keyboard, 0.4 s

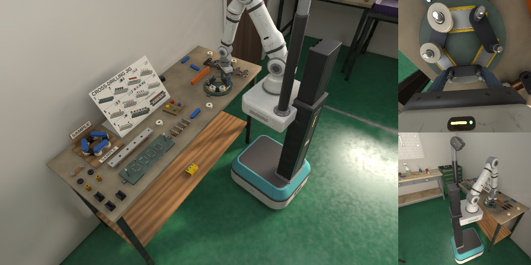R 83 1100 1423, 0 100 0, -39 0 92, 82. Base. Camera 1136, -6 75 66, 100 8 0

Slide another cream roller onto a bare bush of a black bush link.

> r8 z10
